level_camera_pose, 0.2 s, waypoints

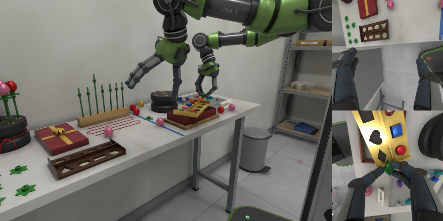R 182 229 962, -14 99 5, -77 -14 62, 13, tips 0 -15 145, 12 15 147, -12 15 146. L -34 123 570, -44 90 1, 78 38 49, 126, tips 0 75 145, 12 -74 147, -12 -74 147. Base. Camera 334, 0 31 95, 100 1 0
R545557491486599505423486562013t500500500i500500500m500500500 L492531392456590501578538549126t500500500i500500500m500500500 B500500500

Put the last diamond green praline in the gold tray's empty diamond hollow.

R545560486487599503412487546000t500505498i500495498m500497499
